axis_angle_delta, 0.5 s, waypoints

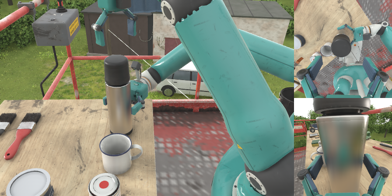R 529 191 106, -26 97 0, 97 26 0, 96. L 530 174 319, 0 0 -100, -2 -100 0, 96. Camera 1 594 562, 59 -60 -54, -71 -70 -1

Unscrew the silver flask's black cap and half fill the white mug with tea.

right position: 0.0 0.0 0.0; gripper: 3.4
left position: 0.0 0.1 0.0; rotation: 0.00 -0.20 0.98 0.4
